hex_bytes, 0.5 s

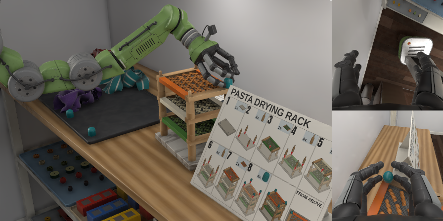R 155 543 1432, 63 57 -54, -65 0 -76, 15, tips 18 -15 147, 18 16 147, -18 22 147, -18 -21 146. L -945 735 1897, 0 100 0, 81 0 -58, 126, tips 18 74 147, 18 -74 147, -18 -74 147, -18 74 147. Base. Camera 803, -2 41 91, 100 5 0

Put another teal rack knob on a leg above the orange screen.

A428245F78427F27E8A578007C47FC8008387FE80082D7FF8007D67FF800800800800800800000800800800800800800800800800800800800800800800
